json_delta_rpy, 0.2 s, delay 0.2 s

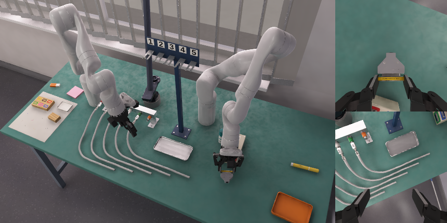R 381 33 1047, -6 15 -99, 55 83 9, 85. L 374 483 863, 29 3 -96, 18 -98 3, 53. Camera 1120 500 2147, -61 -22 -76, -26 96 -7

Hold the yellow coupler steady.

{"right": {"position": {"x": 0.2, "y": 11.3, "z": -4.0}, "rotation": {"roll": 1.2, "pitch": 1.5, "yaw": -0.4}, "grip": 0.59}, "left": {"position": {"x": -3.4, "y": -2.6, "z": 2.3}, "rotation": {"roll": -0.7, "pitch": -0.1, "yaw": -5.9}, "grip": 0.50}}
